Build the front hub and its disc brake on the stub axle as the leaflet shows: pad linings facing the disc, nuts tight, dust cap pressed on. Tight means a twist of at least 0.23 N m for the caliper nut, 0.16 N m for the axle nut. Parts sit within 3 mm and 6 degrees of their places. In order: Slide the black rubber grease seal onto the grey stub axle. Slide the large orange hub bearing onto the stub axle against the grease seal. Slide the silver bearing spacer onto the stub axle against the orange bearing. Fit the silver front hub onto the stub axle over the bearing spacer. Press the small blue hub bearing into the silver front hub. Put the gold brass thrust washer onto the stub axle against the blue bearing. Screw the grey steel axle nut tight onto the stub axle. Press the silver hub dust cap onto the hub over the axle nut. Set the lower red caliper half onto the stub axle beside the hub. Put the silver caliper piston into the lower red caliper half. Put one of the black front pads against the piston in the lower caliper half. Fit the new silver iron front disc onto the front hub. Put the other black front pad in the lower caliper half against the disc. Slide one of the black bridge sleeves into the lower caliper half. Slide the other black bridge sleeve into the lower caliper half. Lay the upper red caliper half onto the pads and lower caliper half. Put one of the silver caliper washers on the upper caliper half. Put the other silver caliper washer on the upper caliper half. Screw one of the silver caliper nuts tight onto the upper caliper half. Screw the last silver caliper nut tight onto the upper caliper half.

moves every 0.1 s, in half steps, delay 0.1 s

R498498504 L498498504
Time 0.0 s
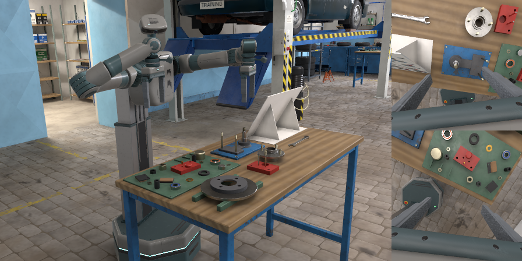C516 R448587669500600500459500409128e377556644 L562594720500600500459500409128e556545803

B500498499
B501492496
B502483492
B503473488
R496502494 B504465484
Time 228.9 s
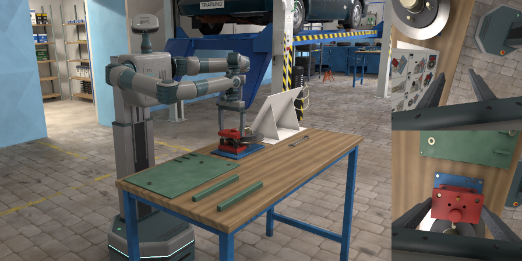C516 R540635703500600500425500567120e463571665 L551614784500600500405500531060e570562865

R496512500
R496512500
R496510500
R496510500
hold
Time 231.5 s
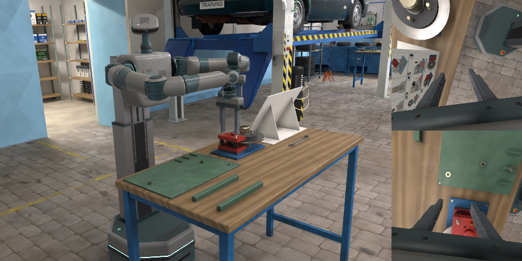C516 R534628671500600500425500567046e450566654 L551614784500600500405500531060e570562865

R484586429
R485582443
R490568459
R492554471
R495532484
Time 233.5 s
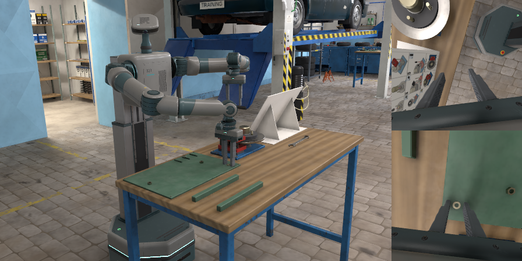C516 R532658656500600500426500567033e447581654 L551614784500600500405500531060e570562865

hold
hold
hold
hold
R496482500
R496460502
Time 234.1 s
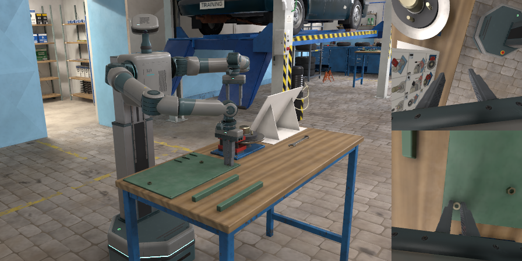C516 R532658656500600500426500567018e447581654 L551614784500600500405500531060e570562865

R498428504
R501406512
R512394541
R522392573
R532396602
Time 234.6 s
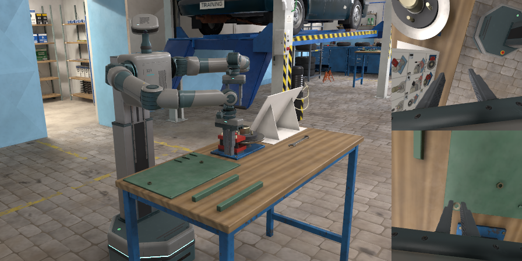C516 R534641661500600500426500567018e448572654 L551614784500600500405500531060e570562866

R537404616
R539416619
R537434614
R532464602
R527492588
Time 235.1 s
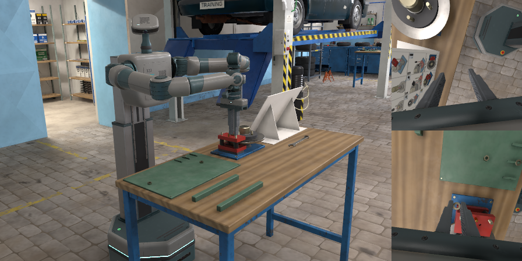C516 R541627681500600499426500567018e457565659 L551614785500600500405500531060e570562865

R518516565
R510530541
R503526520
R500514508502500498500
hold
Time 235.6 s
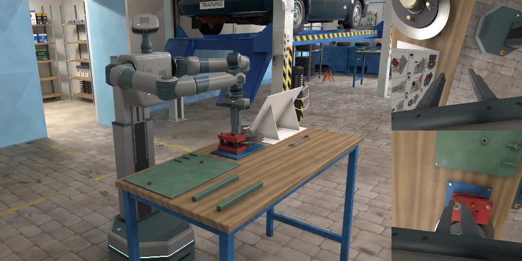C516 R544630691499600499426500567018e463567665 L551614784500600500405500531060e570562865

hold
hold
R496500500
R494502498
R494506496
R494508498
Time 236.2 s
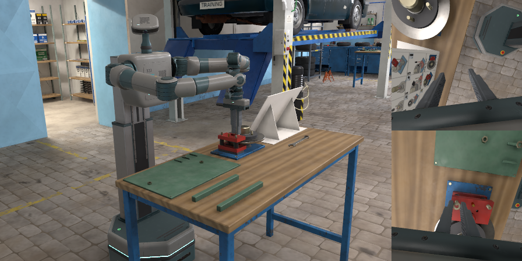C516 R544631692500600500426500567018e463568665 L551614784500600500405500531060e570562865

R496512498
R496512500
R496514500
R496514500
R496514500
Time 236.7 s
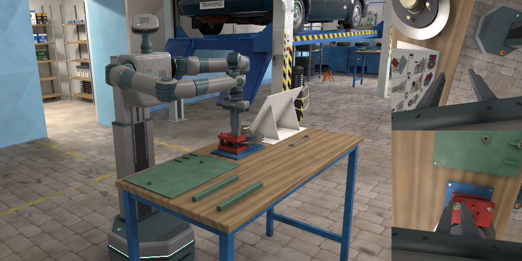C516 R544633691500600500426500567018e463569664 L551614784500600500405500531060e570562865

R498514500
R498512500
R498508502
hold
hold
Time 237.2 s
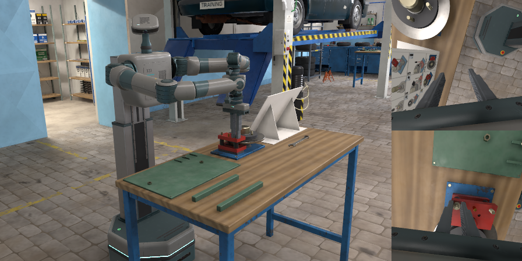C516 R544636691500600500426500567018e463570665 L551614784500600500405500531060e570562865

hold
R496502500500500500514
R496502500500500500511
hold
hold
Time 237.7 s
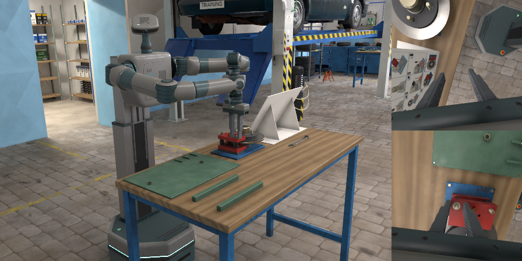C516 R544636691500600500426500567029e463570665 L551614784500600500405500531060e570562865

R498500500
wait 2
R498480500
R494460500
R472440496
R442434494
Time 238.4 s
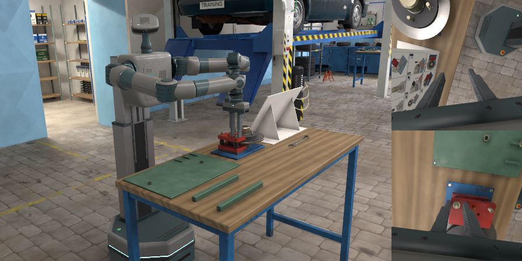C516 R544633691500600500426500567029e463569665 L551614784500600500405500531060e570562865

R398450490
R365478486500500500504
R343510484
R333534484
R331550486
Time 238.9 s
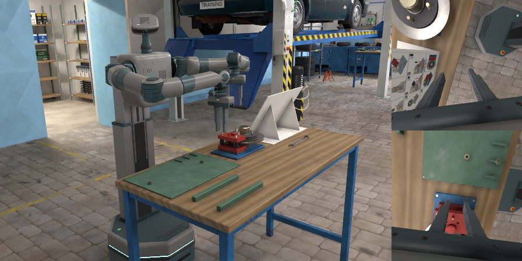C516 R520628689501600499426501567033e443568650 L551614784500600500405500531060e570562865

R331556486
R341556486
R353556487
R372554490
R394552492
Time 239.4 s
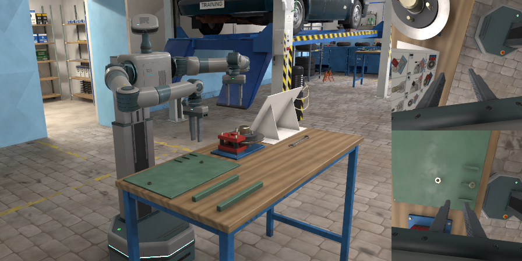C516 R492638686501600499426501567033e423574641 L551614784500600500405500531060e570562866

R420546493
R444540497
R466528498
hold
hold
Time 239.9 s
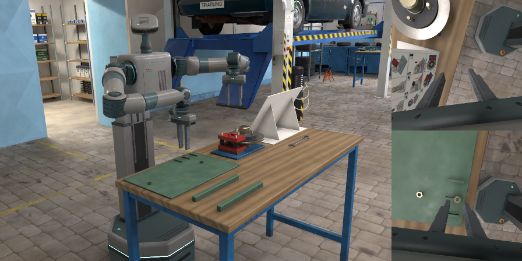C516 R479646685500600500426500567033e408579638 L551614784500600500405500531060e570562865

hold
hold
R496520502
R496538502
R496550502
R498544500
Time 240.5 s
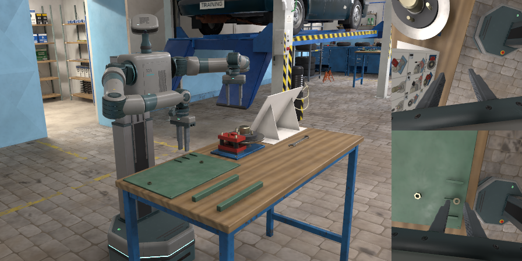C516 R478649685500600500426500567033e407581638 L551614784500600500405500531060e570562865

R498534500
R498524500
R500514500
hold
hold
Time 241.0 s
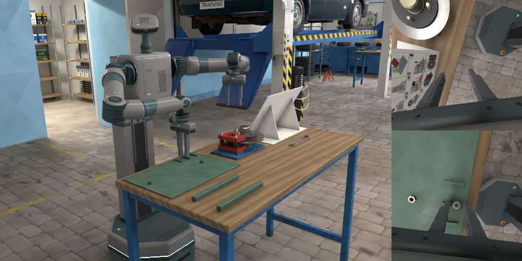C516 R478656685500600500426500567033e407584639 L551614784500600500405500531060e570562865

R498500502500500500478
hold
hold
hold
hold
hold
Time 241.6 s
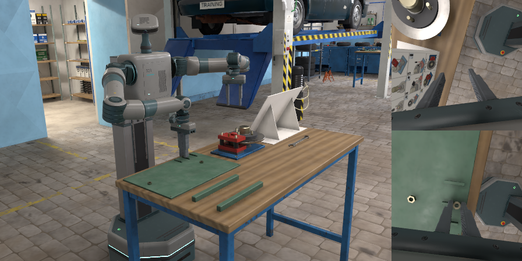C516 R479656685500600500426500567020e407585639 L551614784500600500405500531060e570562865

R498482500
R500462502
R506434504
R517416509
R549410523e564450504
R582412537
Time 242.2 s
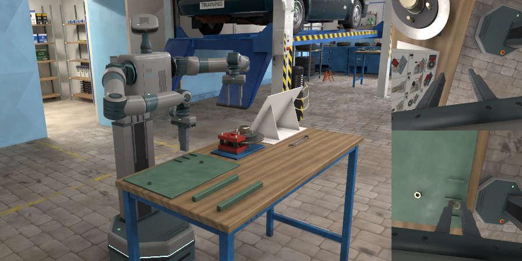C516 R480647686500600500426500567020e409581639 L550614784500600500405500531060e570562865

R611422551
R627428558
R633434560
R631438560
R623446558
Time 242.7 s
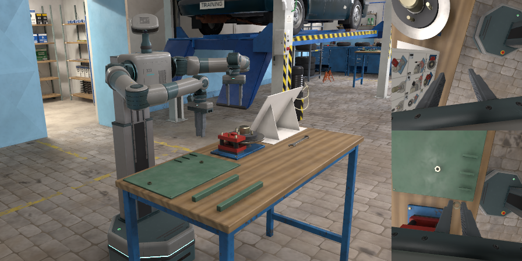C516 R503632695499600500426499567020e432572644 L551614784500600500405500531060e570562865

R615456553
R599478546
R584500539
R558520528
R535530516
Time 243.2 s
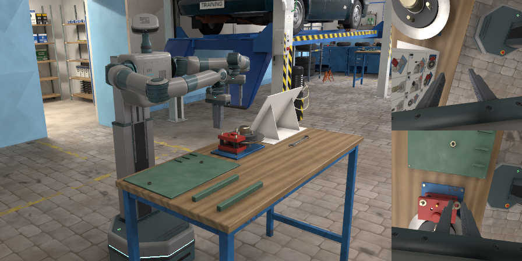C516 R524627705499600500426499567020e453568656 L551614785500600500405500531060e570561865

R516524507
hold
hold
hold
hold
R498500500
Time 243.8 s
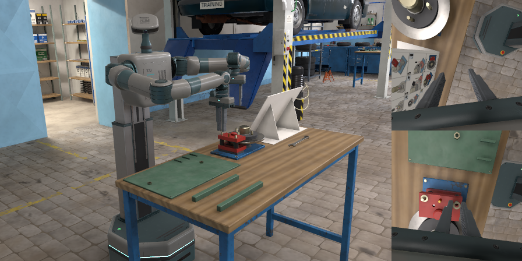C516 R527630706500600500426500567020e457570660 L551614784500600500405500531060e570561865

R498504500
R498508500
R496512500
R496512500
R496514500
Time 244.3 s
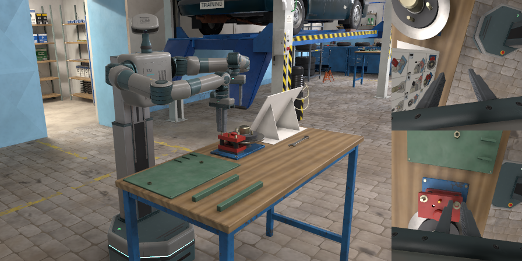C516 R527632707500600500426500567020e457571660 L551614784500600500405500531060e570561865

R496514500
R496514500
R498514500
R498512500
R498510500
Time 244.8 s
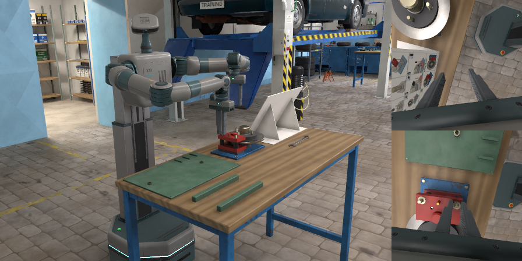C516 R527635706500600500426500567020e456573660 L551614784500600500405500531060e570561865

hold
hold
hold
R496502500500500500515
R496502500500500500509
hold
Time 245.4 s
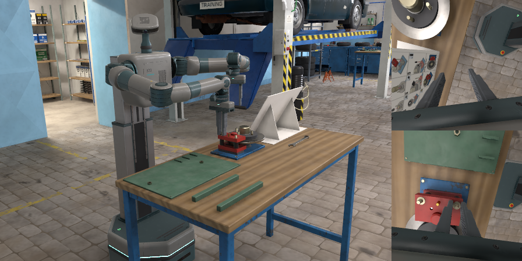C516 R527636706500600500426500567032e456573660 L551614784500600500405500531060e570561865

hold
hold
R498500502
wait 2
R498480500
R494458498502496498500
R481438477502476498500
